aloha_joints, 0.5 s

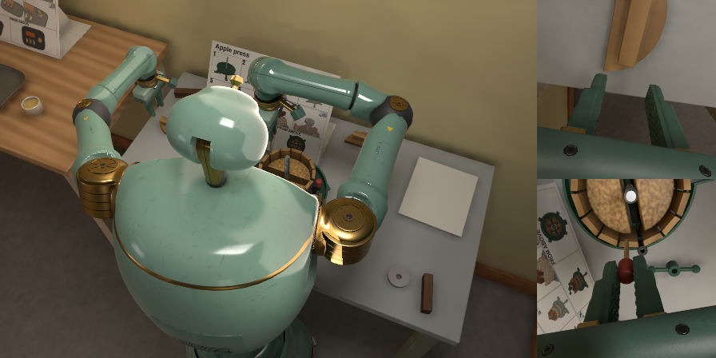R joints 95 17 -80 108 134 -125 55, 395 -23 1051, 0 -1 -100, -98 19 0, 14. L joints 72 39 -71 48 102 -96 -68, 585 408 847, -1 1 -100, -97 25 1, 38. Torso joints 338. Base. Camera -357 -201 2015, 53 13 -84, 21 -98 -2
[1.256, 0.677, -1.235, 0.839, 1.785, -1.672, -1.183, 0.35, 1.652, 0.298, -1.396, 1.889, 2.346, -2.176, 0.966, 0.13, 0.338, 0.000, 0.000, 0.000]

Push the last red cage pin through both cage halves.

[1.255, 0.676, -1.235, 0.834, 1.784, -1.671, -1.187, 0.35, 1.602, 0.152, -1.418, 1.798, 2.251, -2.142, 0.991, 0.00, 0.338, 0.000, 0.000, 0.000]
